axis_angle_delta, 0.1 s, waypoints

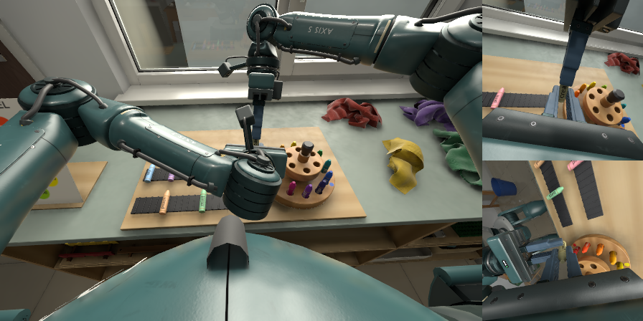R 432 -56 193, -50 9 -86, 85 -13 -51, 14. L 408 -52 169, 85 -14 -50, -16 -99 0, 14. Base. Head -3 49. Camera 107 -4 467, 66 -3 -75, -5 -100 0

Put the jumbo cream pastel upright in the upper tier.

right rotation: -0.12 -0.83 -0.54 0.7; gripper: 0.9
left position: 0.1 0.1 0.0; rotation: -0.26 0.91 0.33 0.3; gripper: 2.4
base: 0.0 0.0 0.0
head: -0.4 0.0
